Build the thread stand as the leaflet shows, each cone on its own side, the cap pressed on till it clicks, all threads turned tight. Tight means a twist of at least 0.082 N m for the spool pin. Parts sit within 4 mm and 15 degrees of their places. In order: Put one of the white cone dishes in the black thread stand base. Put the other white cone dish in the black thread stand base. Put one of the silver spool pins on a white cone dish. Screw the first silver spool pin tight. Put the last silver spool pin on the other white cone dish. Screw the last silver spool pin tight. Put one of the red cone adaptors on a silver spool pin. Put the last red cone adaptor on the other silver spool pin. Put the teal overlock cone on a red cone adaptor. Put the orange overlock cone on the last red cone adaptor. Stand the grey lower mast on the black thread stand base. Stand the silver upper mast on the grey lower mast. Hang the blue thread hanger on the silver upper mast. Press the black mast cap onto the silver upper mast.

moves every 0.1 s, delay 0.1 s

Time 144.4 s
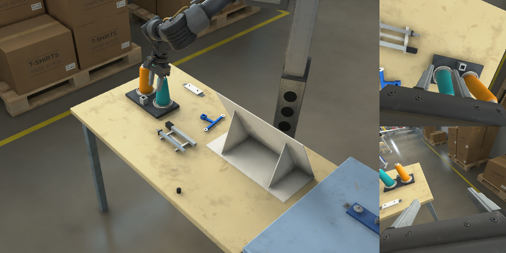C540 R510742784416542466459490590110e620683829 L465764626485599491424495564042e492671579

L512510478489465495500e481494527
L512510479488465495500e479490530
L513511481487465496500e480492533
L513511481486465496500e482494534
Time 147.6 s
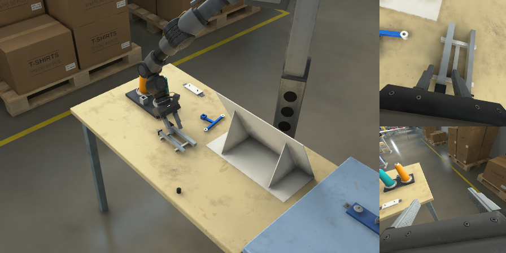C540 R511742784416542466459490590110e620683829 L488800597539581456426500433042e492693617

L499500500500500500460
L499500500500500500460
L500500500500500500462
hold
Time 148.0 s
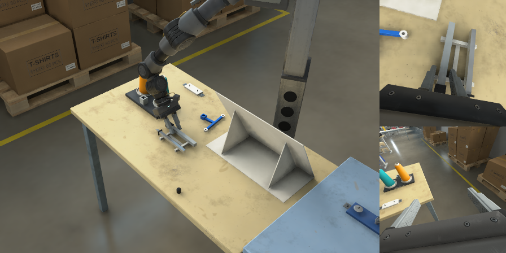C540 R510742784416542466459490590110e620683829 L488800597539581456426500433017e492693617

hold
hold
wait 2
L499490501501500500500
L497479503503500501500
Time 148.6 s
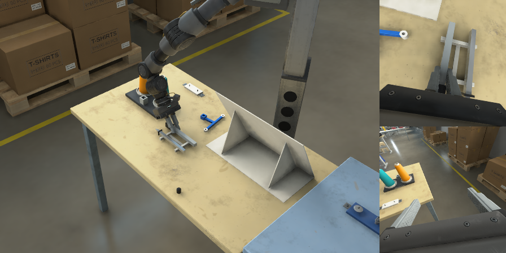C540 R510742784416542466459490590110e620683829 L488800597539581456426500433015e491692616

L489470510509500506500
L484467519515501510500e486455442
L478467526519501513500
L476470530521501514500
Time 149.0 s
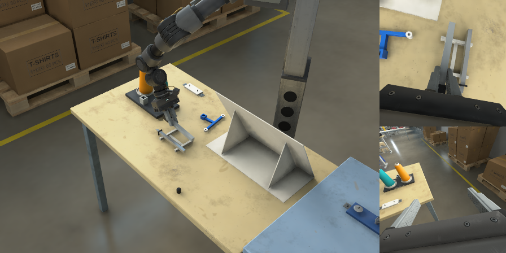C540 R510742784416542466458490590110e620683829 L484789602531589467425502434015e486676596

L475473531521500515500
L475475531521501515500
L474477531521501516500
L474478531520501517500
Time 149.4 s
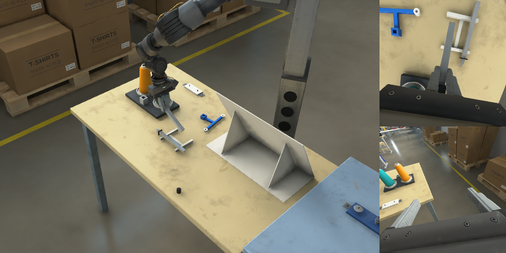C540 R510742784416542466458490590110e620683829 L474779614511599493423504436015e490667579

L475478532520500517500
L476478532520500517500
L476478531520499517500e516494477
L476478531520499518500e515496480
